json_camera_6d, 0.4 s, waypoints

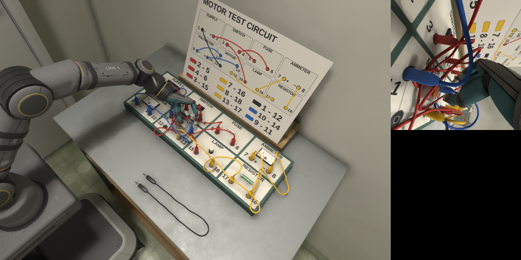R -19 -20 817, 23 95 20, 95 -26 16, 13, tips 13 22 105, 13 57 105, 5 37 61. Base. Camera 744, 4 -54 -84
{"arm": {"position": [-0.019, -0.020, 0.817], "rotation": [-0.205, -0.156, 0.966, 0.952, -0.261, 0.160], "gripper": 0.013, "thumb": [0.013, 0.022, 0.105], "index": [0.013, 0.057, 0.105], "middle": [0.005, 0.037, 0.061]}, "base": [0.000, 0.000, 0.000]}

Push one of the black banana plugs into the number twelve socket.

{"arm": {"position": [-0.045, -0.046, 0.753], "rotation": [-0.353, -0.415, 0.838, 0.917, -0.333, 0.221], "gripper": 0.013, "thumb": [0.013, 0.022, 0.104], "index": [0.012, 0.057, 0.105], "middle": [0.005, 0.037, 0.061]}, "base": [0.000, 0.000, 0.000]}
